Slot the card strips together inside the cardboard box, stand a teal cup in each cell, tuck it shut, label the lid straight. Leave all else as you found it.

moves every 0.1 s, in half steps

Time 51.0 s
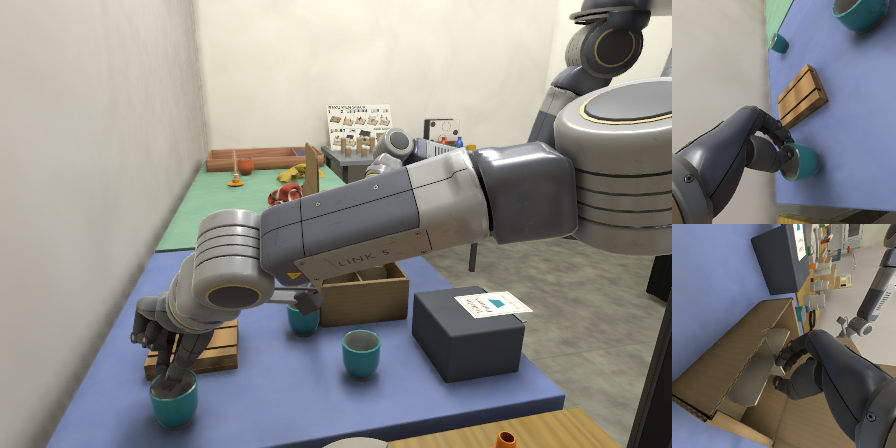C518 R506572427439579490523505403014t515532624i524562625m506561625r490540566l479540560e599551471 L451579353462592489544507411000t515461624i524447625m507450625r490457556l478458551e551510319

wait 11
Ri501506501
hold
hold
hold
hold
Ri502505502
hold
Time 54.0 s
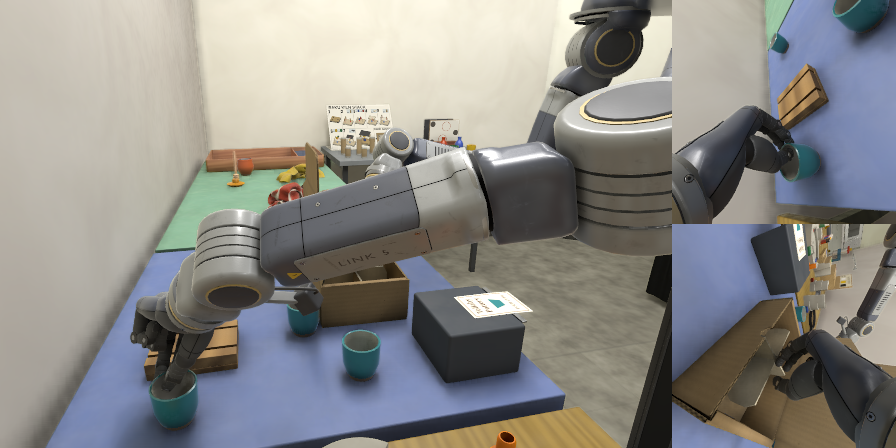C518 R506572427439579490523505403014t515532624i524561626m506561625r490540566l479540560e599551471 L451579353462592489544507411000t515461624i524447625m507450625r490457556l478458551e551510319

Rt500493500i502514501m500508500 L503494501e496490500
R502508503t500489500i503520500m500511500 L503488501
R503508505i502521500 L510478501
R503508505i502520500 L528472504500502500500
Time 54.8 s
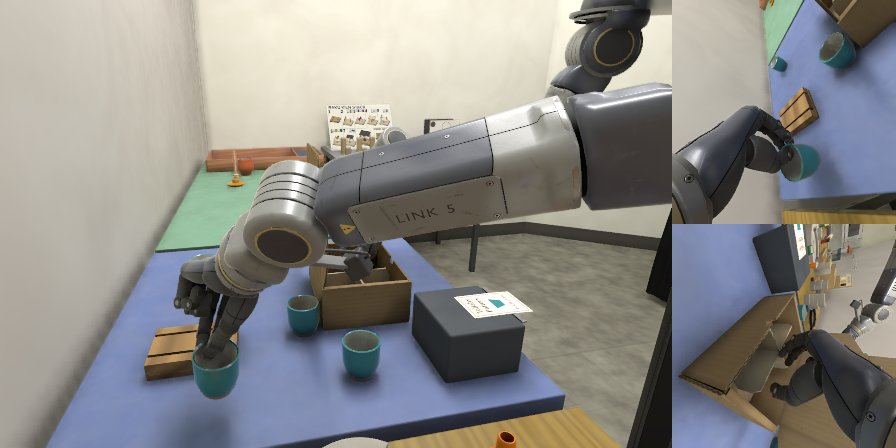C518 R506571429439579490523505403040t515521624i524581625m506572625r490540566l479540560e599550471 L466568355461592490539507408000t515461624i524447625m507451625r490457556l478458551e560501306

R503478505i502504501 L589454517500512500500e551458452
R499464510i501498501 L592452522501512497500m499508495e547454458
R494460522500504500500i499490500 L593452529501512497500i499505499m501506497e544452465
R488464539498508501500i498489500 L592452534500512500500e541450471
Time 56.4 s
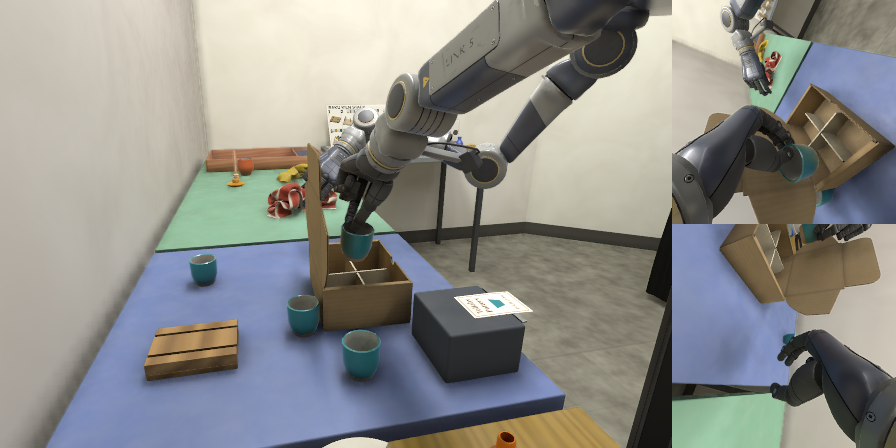C518 R484562490439578509482497402036t515521624i524572625m506572625r490540566l479540560e587541486 L507551412461592504505507400000t515461624i524447625m507450624r490457556l478458551e550472314

R481498558498512501500 L478518597501510502500e441530577
R488498539500508500500 L474518590501508502500
R493498523500506500500 L475516580500508500500
R499498510 L478512566
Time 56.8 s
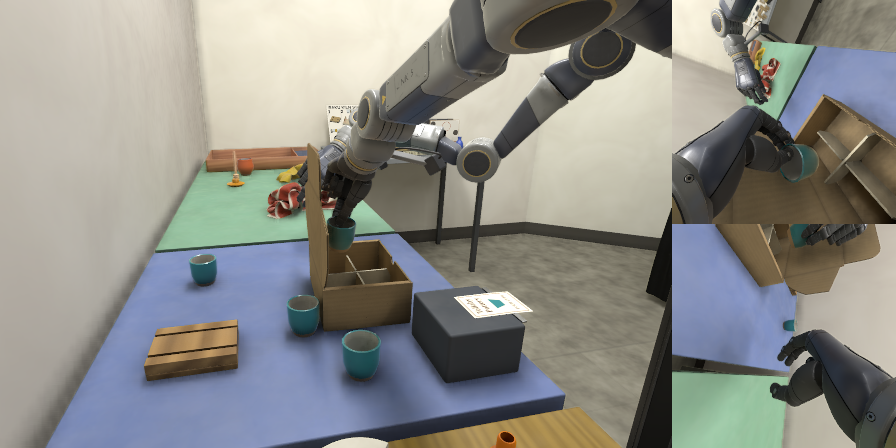C518 R481563499439579512476497403036t515521624i524572625m506572625r490540566l479540560e584538490 L501555431462592507499507400000t515461624i524447625m507450624r490457556l478458551e538478330

L487508545501502502500
L495504519501502502500
hold
hold
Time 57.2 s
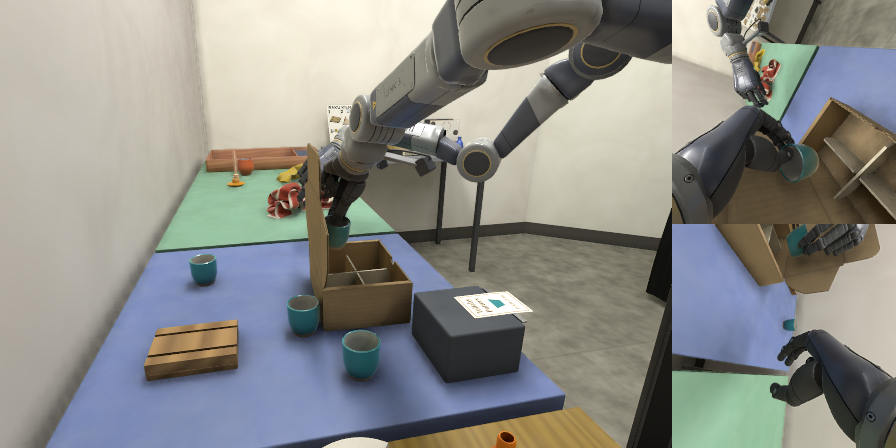C518 R482562499439579512476497403036t515521624i524572625m506572625r490540566l479540560e584538490 L500556435461592507498507400000t515461624i524447625m507450624r490457556l478458551e536481336

hold
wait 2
L502500499
R501498497 L502500496
hold
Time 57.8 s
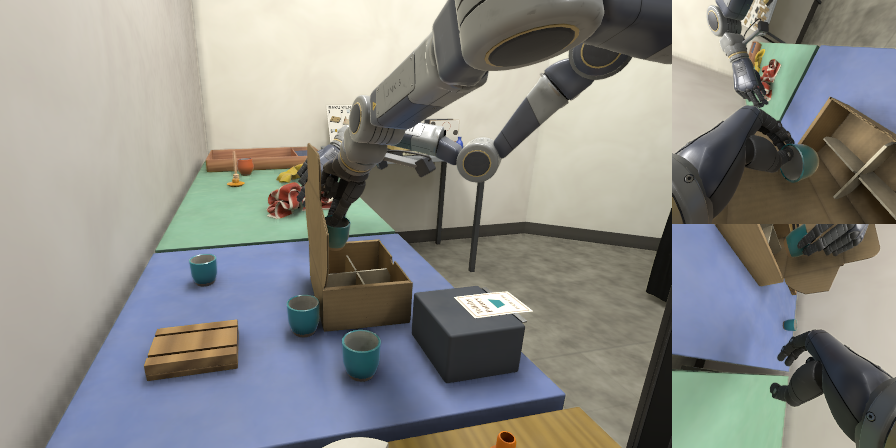C518 R482562499439579512476497403036t515521624i524572625m506572625r490540566l479540560e584538490 L500556435461592507498507400000t515461624i524447625m507450624r490457556l478458551e536481335

hold
L503498501
hold
L502500499497500499500
L499506498e495498512
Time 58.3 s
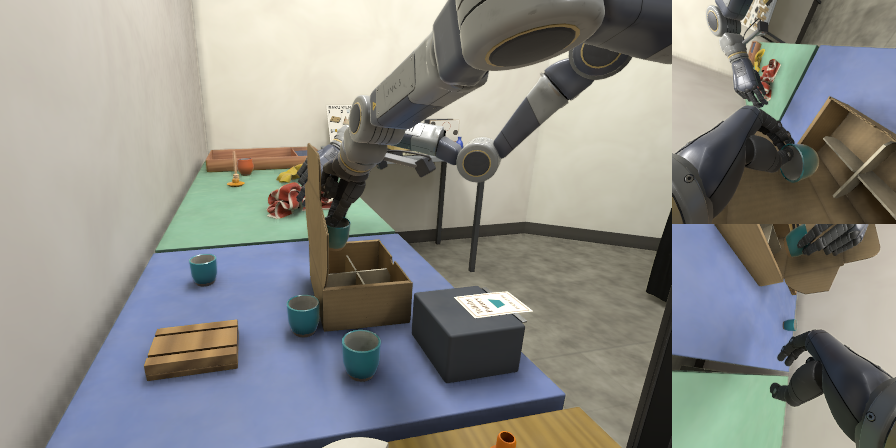C518 R481562498439579512476497403036t515521624i524572625m506572625r490540566l479540560e584538490 L500556435462592507498506400000t515461624i524447625m507450624r490457556l478458551e536481336

L496514498495500499500
L497524495494500497500
L498536497492500495500
L498546497494500497500
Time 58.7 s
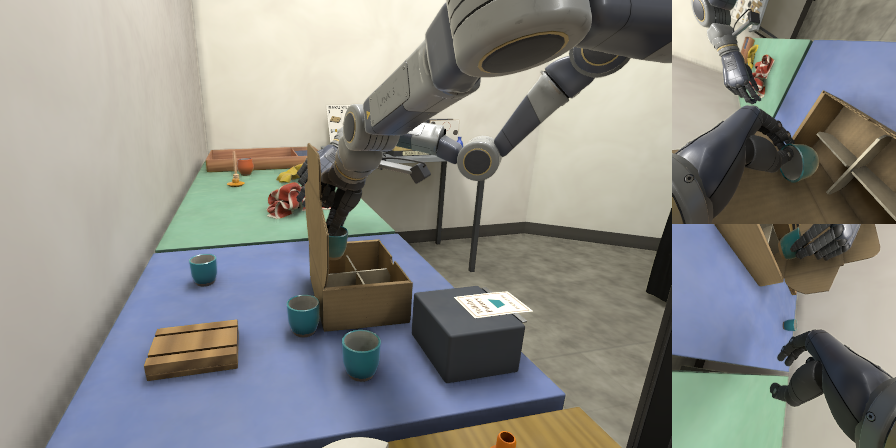C518 R481563498439579512476497403036t515521624i524572625m506572625r490540566l479540560e584537489 L499562434464593503498502400000t515461624i524447625m507450624r490457556l478458551e535483338

L498552497
L501554497497500499500e497530515
L502546499
L503536501
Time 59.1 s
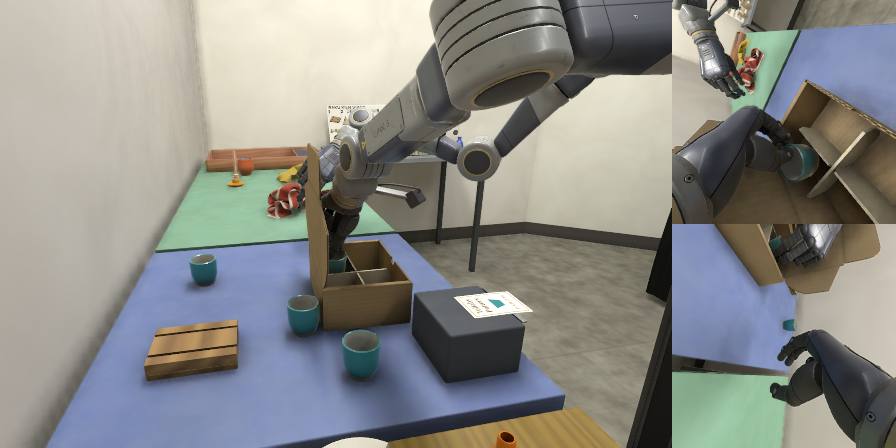C518 R481563498439579512476497403036t515521624i524572625m506572625r490540566l479540560e584537489 L498573433465594500498500400000t515461624i524447625m507450624r490457556l478458551e535489341

L504526500
L503516498
L502510499i499505498m499508496
hold
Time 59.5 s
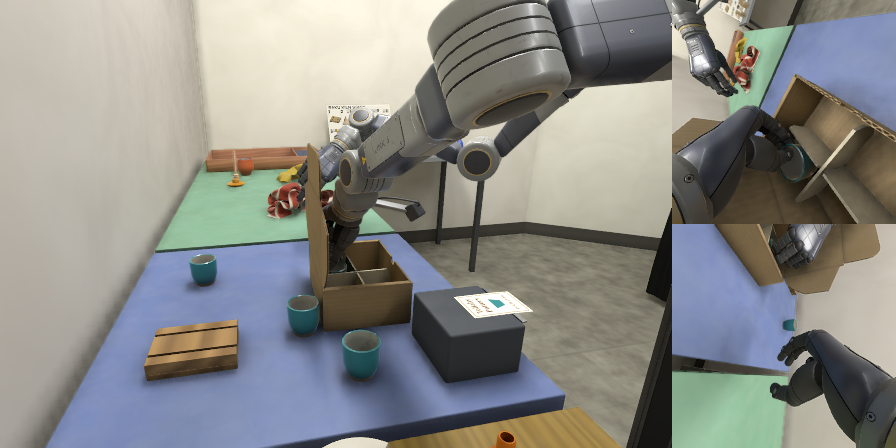C518 R481562498439579512476497403036t515521624i524572625m506572625r490540566l479540560e584537490 L498578433465594500498500400000t515461624i524447625m507450625r490457556l478458551e535492342

L503502501
hold
hold
Lt500487495i499504498m499507496
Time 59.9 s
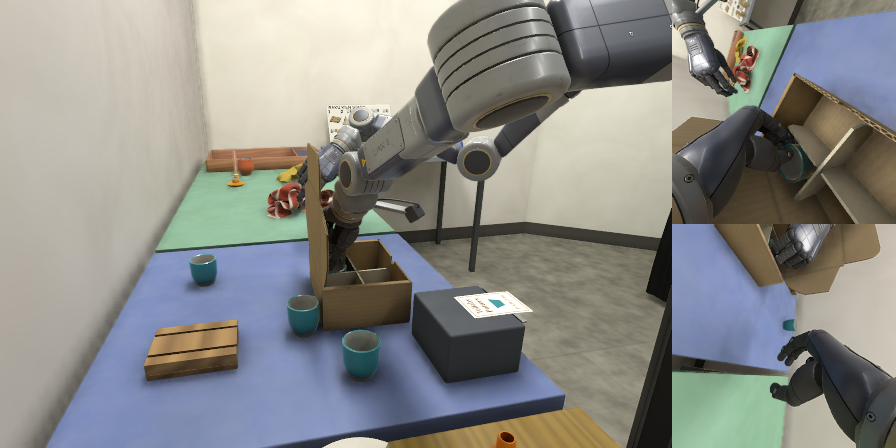C518 R481562498439579512476497403036t515521624i524572625m506572625r490540566l479540560e584537490 L498578434465594501498500400000t515461624i524447625m507450625r490457556l478458551e535493342

Lt500495499i500501500m499503499
Lt500501500i500499500m500499500
L503496501t500502500i500498500m500498500
L503488501t500503500i500497500m500497500
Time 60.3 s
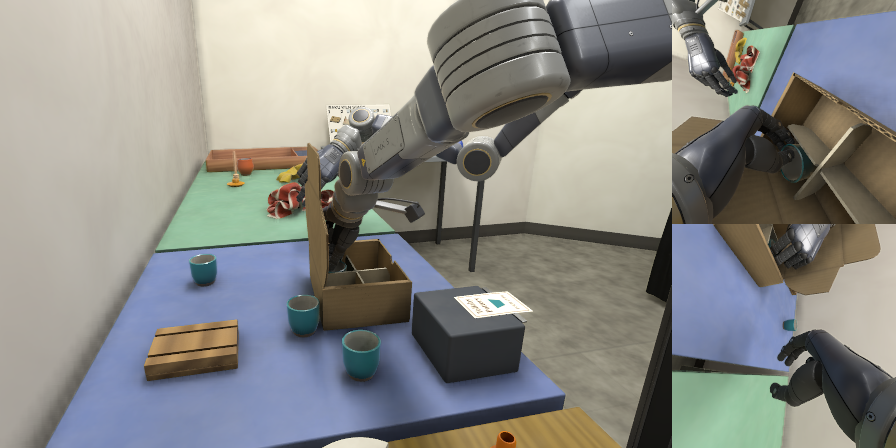C518 R481562498439579512476497403036t515521624i524572625m506572625r490540566l479540560e584537490 L498578434465594500498500400001t515464624i524446625m507449625r490457556l478458551e535493342

L504476500t499504500i500496500m500496500
L503462498t500511500i500489500m500486500r500500503l500501501e499474491
L505450492t500515500i500484500m500482500r500502506l501502505e501466486
L519454470t500511500m500484500r500501504l500502504e507464468
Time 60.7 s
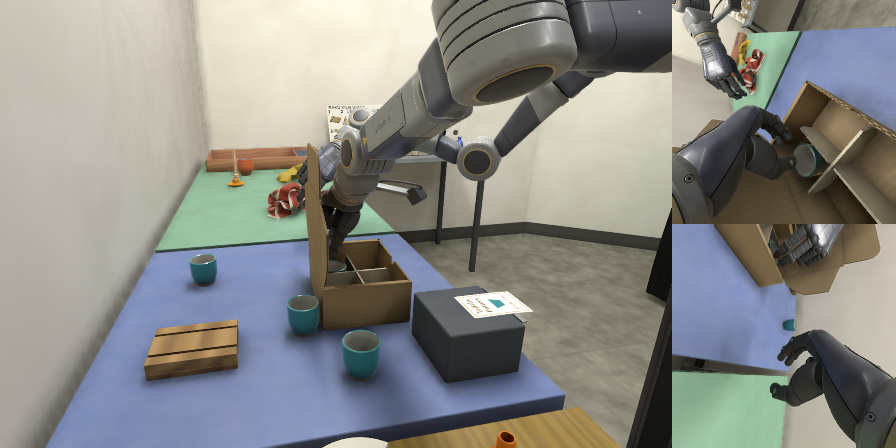C518 R481562498439579512476497403036t515521624i524572625m506572625r490540566l479540560e584537490 L499569433465594501498500400028t515476625i524432625m507433625r490458560l478460554e535487340

L534464443501500497500r500502506l501502506e518466443
Re499496505 L544474421501498495500
L547478410503498494500l501500504
L547486405502500492500r500500502l500500502
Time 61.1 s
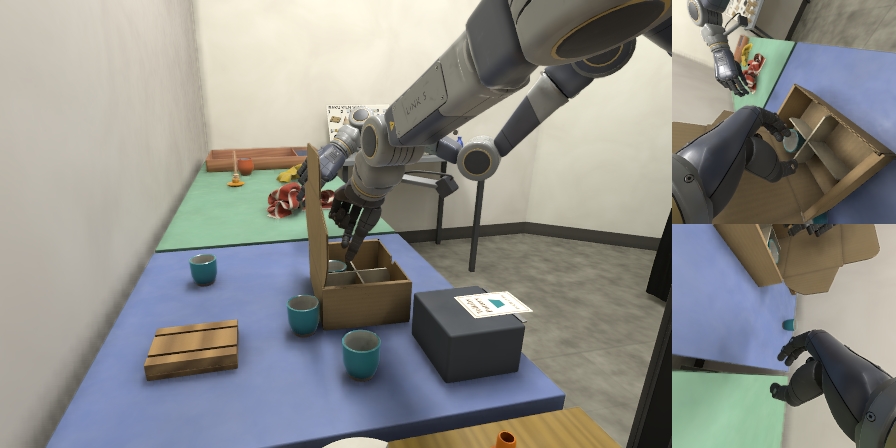C518 R481562498439579512476497403036t515521624i524572625m506572625r490540566l479540560e584537490 L508564415468595502499501400036t515479624i524428625m507428625r490460565l479461559e541480325

L542492401501500490500
L536494400502498487500
L531496398502498487500e581526420
L525498397501500490500e587528428
